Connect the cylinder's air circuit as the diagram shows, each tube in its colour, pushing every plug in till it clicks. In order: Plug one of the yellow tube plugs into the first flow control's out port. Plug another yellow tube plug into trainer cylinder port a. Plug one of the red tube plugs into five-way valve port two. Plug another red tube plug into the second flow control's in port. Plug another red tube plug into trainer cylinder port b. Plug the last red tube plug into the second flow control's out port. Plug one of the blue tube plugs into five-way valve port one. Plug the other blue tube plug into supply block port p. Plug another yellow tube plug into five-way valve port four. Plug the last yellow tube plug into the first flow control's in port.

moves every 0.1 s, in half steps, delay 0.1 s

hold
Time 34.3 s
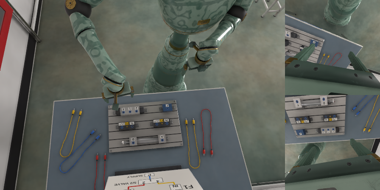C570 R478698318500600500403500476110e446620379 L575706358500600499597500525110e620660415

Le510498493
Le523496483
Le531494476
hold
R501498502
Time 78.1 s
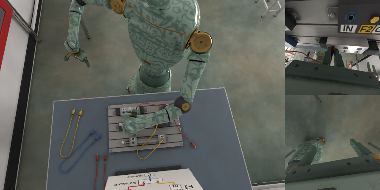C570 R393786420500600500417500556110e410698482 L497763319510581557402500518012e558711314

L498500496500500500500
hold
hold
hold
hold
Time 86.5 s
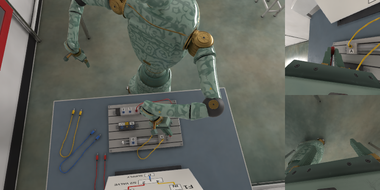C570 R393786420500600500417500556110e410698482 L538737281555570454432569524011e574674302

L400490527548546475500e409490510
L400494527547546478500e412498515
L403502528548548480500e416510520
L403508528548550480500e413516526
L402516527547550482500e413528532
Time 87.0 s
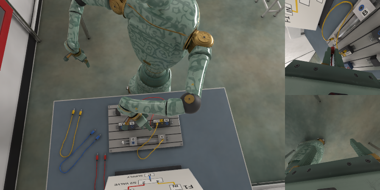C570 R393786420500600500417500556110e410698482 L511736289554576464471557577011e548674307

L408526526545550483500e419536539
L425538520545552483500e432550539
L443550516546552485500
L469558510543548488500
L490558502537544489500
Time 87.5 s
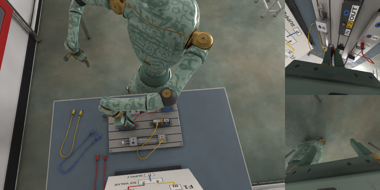C570 R393786420500600500417500556110e410698482 L491744295553580473515523596011e533685316

L502550499527534492500
L502538499518522496500
L502524499508512498500
L502514499
L503508501
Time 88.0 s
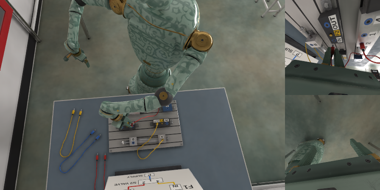C570 R393786420500600500417500556110e410698482 L490755295551583477542499591011e532696320

hold
hold
hold
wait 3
L500502500
L500506500
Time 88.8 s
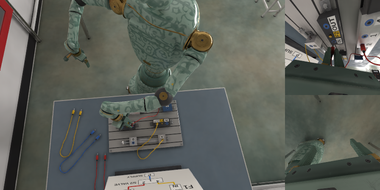C570 R393786420500600500417500556110e410698482 L490757295551583477542500591011e532697320

L503508501
L503510501
L501512502
L501512502
L501510502
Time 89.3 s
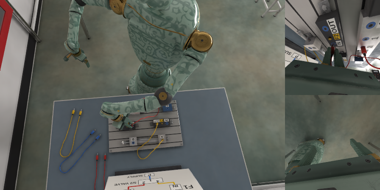C570 R393786420500600500417500556110e410698482 L490759295551583477542500591011e531699321

L500510500
L502510499
L502512499
L502516499
L502516499
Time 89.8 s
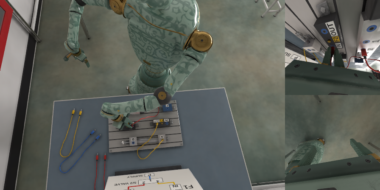C570 R393786420500600500417500556110e410698482 L490762295552582477542500591011e530700322

L502520499
L502524499
L502526499
L502524499
L502530499
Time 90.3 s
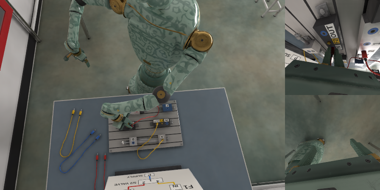C570 R393786420500600500417500556110e410698482 L490763295552582476542500591011e530701324

L502534499
L498504496500500500500
L499502498504500503500
hold
hold
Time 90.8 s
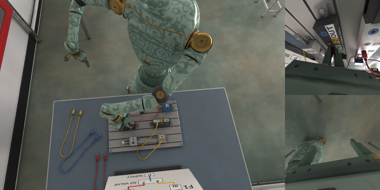C570 R393786420500600500417500556110e410698482 L490763295553582477542499591011e529701324

R500500500
hold
L500500500500500500500
hold
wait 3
R504476494500492500500 L500500500500500500512
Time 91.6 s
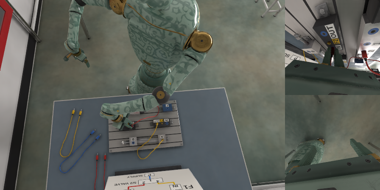C570 R393786420500600500417500556110e410698482 L490763295553582477542499591011e529701324

R508448485500482500500
R515418471500474500500 L493494503500500504500
R522400458500468500500 L486484507
R528392451500464500500 L486468509
R528390447500462500500 L493450508501500502500
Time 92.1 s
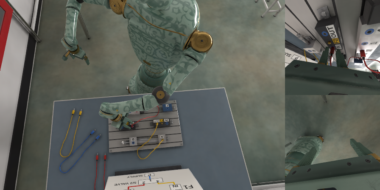C570 R397767413499600500407499537110e408692482 L488761296552583477542499591023e529700324

R530392442501462497500 L504422505499496507500
R533394440501462497500 L520400506497490512522
R533396438500462500500 L550398503497480521500
R533402438500464500500 L577412499498470528500
R533410440500464500500 L598428496498464532500
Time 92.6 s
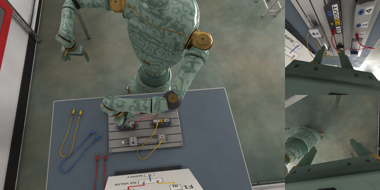C570 R404738397500600500400500503110e404694471 L494738297542588479532507594045e540686312

R528428447500466500500 L610446494500462533500
R521454461500478500500 L616460493502462532500
R515474475500490500500 L618470493504462531500
R507488488 L618478493505460529500
L616486492507460528500
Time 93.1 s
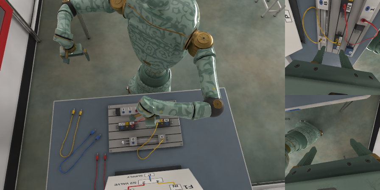C570 R410724386500600500402500482110e400691454 L527725295516598491491510599045e590677303

L602492491508462527500
R501500502 L582494492508466525500
L557498495506476517500
L534500497503488507500
L514500498
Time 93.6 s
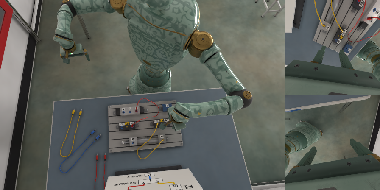C570 R410724386500600500402500482110e400691454 L546724293498600499466501594045e616678313

hold
hold
hold
B500499502
B501497507
B502494514
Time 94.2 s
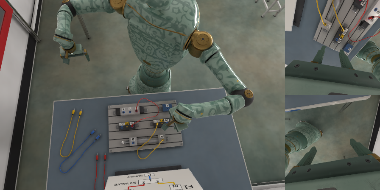C570 R410724385500600500402500481110e399691453 L548724293498600499465501594045e617678314

B503491522
B504488529
B505484536
B506481543
L499498503 B507479550
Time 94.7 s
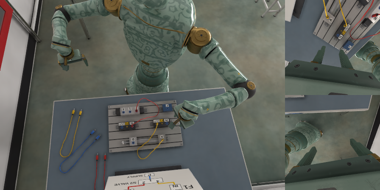C570 R409724374500600500404500471110e392691443 L555724297499600499455501589045e621678323

B508477557
B509475561
B510473566
B511471570
B512469574
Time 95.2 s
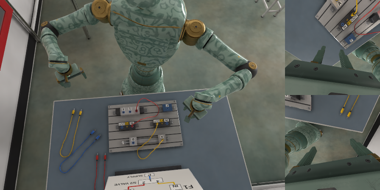C570 R410724349500600500413500450110e379691414 L570724308499600498436501577045e629678347

B512467578
B512466581
B513466582
B513466583
B513466584
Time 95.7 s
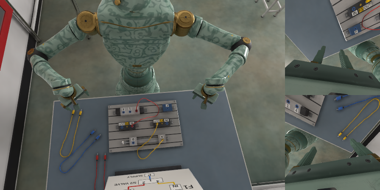C570 R422724316500600500435500424110e372691362 L587724329500600498414501551045e628678389

L500500500 B513466582
B513466581
B512467580
B512468578
B512469575
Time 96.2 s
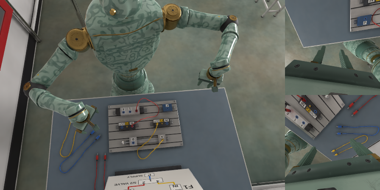C570 R440724292500600500458500409110e377691327 L595724349500600498403501526045e620678416

B511470571
B510473565
B509475560
B508477555
B507480549
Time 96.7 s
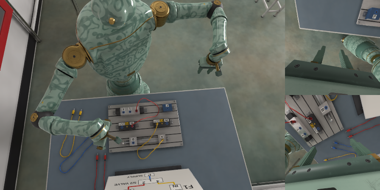C570 R462724275500600500482500402110e393691292 L597724370501600498400501501045e604678441

B506482543
B505485536
B504488529
B503491522
B502494514
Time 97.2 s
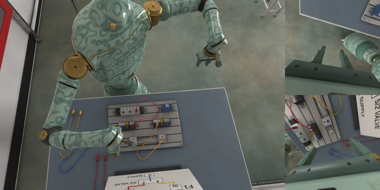C570 R476724268500600500497500400110e407691272 L596724382501600498401501486045e590678455

B500497506
hold
hold
hold
hold
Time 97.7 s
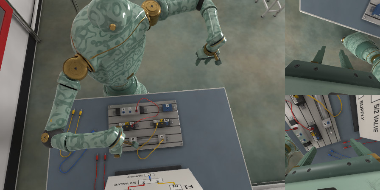C570 R477724268500600500498500400110e408691271 L595724383501600498401501485045e589678455

R488506494504510500460
R477514489509520500460
R459526479517534503460
R446536470522548505472
R440542467524554509500
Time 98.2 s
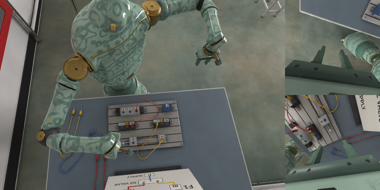C570 R471728264500600509478509403050e403691273 L595724383501600498401501485045e589678455

R438546467525554510500
R441548468524554513500
R441548468523552516500
R441550468525552519500
R444554471524550522500
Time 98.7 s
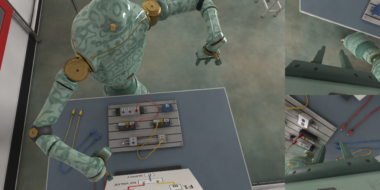C570 R452743254499593536428524435046e394690277 L595724383501600498401501485045e589678455

R447556472523550525500
R450558473523548525500
R456560477523548529500
R465560481522546532500
R476554487518540529500
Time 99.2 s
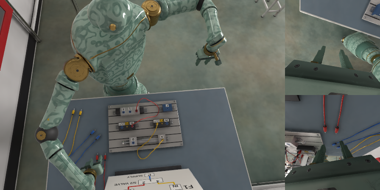C570 R440759248498582557403512480046e402697275 L595724383501600498401501485045e589678455

R485546492516532525500
R494532496510518517500
R497520499503508507500
hold
hold
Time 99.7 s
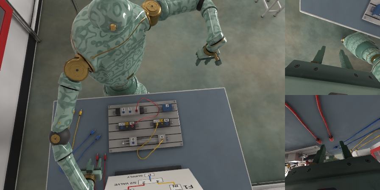C570 R437767247498576565400500497046e411701274 L595724383501600498401501485045e589678455

hold
hold
R500500500
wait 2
R501508506501502502484
R503518512
R503522512500502500500
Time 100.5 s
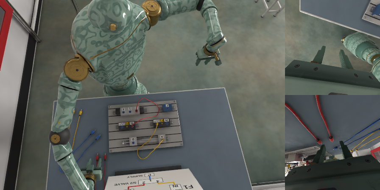C570 R438769247498576564400500497030e411702274 L595724383501600498401501485045e589678455

R502522508
R500520504
R499518503
R500514500
R500510500
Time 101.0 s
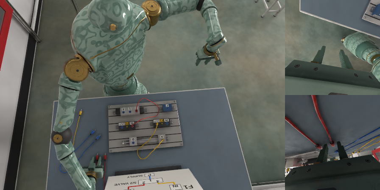C570 R438774249499576565400500498030e412705275 L595724383501600498401501485045e589678455

hold
R500502500
hold
R500502500500500500470
hold
